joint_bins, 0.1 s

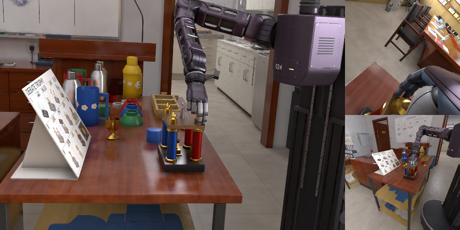R joints 110 36 -136 121 71 -17 23, 409 -38 927, -1 0 -100, 34 94 -1, 28, tips 12 19 104, 20 59 105, 5 59 105, -8 34 49, -18 35 44. Torso joints 683. Base. Camera 1051 1065 1245, -43 -87 -23, -90 43 5

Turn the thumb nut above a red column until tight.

122 131 135 122 167 120 77 89 128 128 128 128 128 128 128 128 128 128 128 128 127 129 127 129 128 128 128
